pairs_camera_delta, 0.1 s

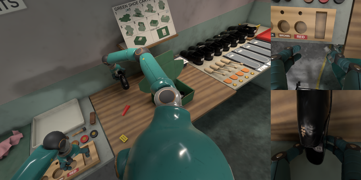R -121 -120 1130, 33 39 86, -85 52 9, 45, tips 0 -30 144, 12 33 147, -12 32 147. L -282 347 655, 5 68 73, 87 -39 30, 74, tips 0 46 146, 12 -45 146, -12 -45 146. Base. Camera 824, -14 -70 -70

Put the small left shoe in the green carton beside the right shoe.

R: position x=-2 y=+8 z=-9 rotation rx=-0.9 ry=-2.6 rz=-2.3 grip=-14 thumb thumb_x=+0 thumb_y=+23 thumb_z=-7 index index_x=+0 index_y=-21 index_z=-5 middle middle_x=+0 middle_y=-19 middle_z=-5 | L: position x=+0 y=+0 z=+0 grip=-1 thumb thumb_x=+0 thumb_y=+1 thumb_z=+0 index index_x=+0 index_y=+0 index_z=+0 middle middle_x=+0 middle_y=+0 middle_z=+0
